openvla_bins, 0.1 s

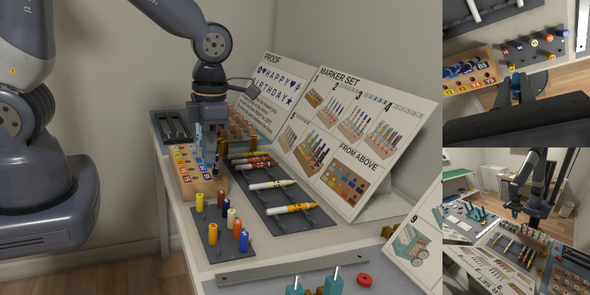R -26 16 686, -3 92 39, 28 38 -88, 16. Base. Camera 441, 2 -91 -41

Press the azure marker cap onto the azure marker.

124 115 140 128 127 128 1 128 128 128
